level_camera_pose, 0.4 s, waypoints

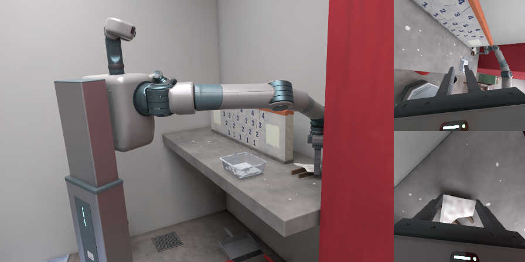R 527 556 1330, 0 100 0, -38 0 -92, 95. L -96 280 1870, 66 56 -50, 45 -83 -34, 30. Base. Camera 592, -2 25 97, 100 6 0
R632639583500600500462500408095 L476570717566556450545417466030 B500500500

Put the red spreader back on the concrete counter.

R632642583500600500462500407085 L476570717566556450545417467030
